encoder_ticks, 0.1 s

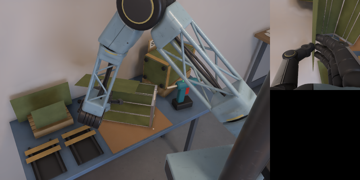R joints -47 46 10 119 -107 69 -16, 628 390 236, 90 -22 -37, -35 12 -93, 0, tips 0 -12 175, 30 8 178, 0 8 178, -30 8 178. Torso joints 572. Base. Camera -243 426 986, 74 -16 -65, -19 -98 3
1516,2567,2157,3400,832,2838,1860,0,0,-12,175,30,8,178,0,8,178,-30,8,178,572,0,0,2048

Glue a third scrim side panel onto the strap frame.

1536,2550,2142,3488,784,2843,1936,0,0,5,166,30,-3,173,0,-2,174,-30,0,174,571,0,0,2048
